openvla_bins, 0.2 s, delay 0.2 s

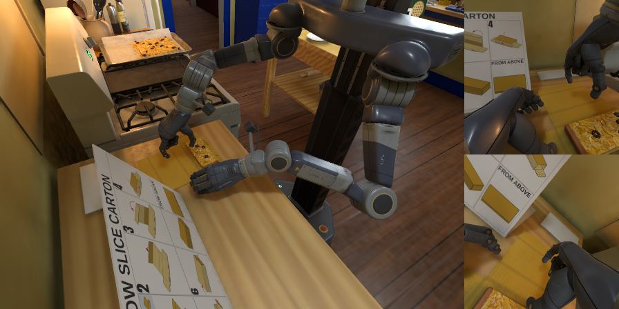R -167 -15 773, 7 68 73, -83 44 -33, 46, tips 15 4 122, 15 87 122, 6 43 74, -10 40 66, -22 39 59. L -80 67 753, -51 27 82, 80 -19 56, 70, tips 14 -4 124, 21 -89 126, 4 -90 125, -12 -90 122, -27 -89 109. Base. Camera 1499, 2 -72 -69

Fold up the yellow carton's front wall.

119 142 116 129 128 128 82 128 128 128 127 128 128 128 128 128 128 128 128 128 128 128 128 128 128 128 128 128 202 128 128 128 128 128 128 128 128 128 128 128 128 128 128 128 128 128 128
